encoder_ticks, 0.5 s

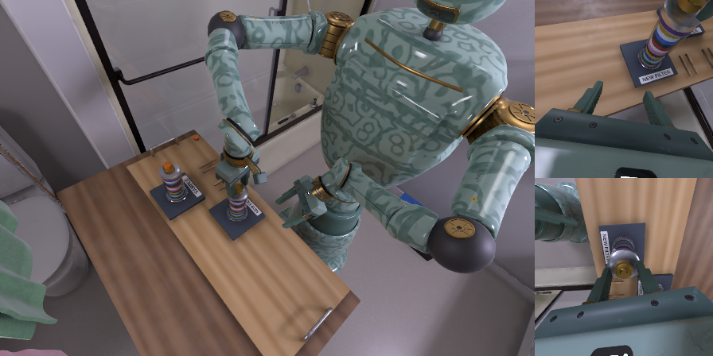R joints 100 30 -106 95 120 -91 172, 484 -129 1014, 1 1 -100, 99 17 1, 44. L joints 89 15 -122 121 44 -82 -54, 401 -13 939, 60 -32 -74, -49 -87 -2, 71. Torso joints 390. Base. Camera 734 177 1597, -46 -38 -80, -74 67 11
3185,2385,845,3130,3413,1018,4000,44,3063,2217,658,3430,2544,1118,1431,71,390,0,0,2048

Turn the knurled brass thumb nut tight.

3147,2392,896,3134,3399,978,3691,44,3063,2217,658,3430,2543,1118,1431,71,390,0,0,2048
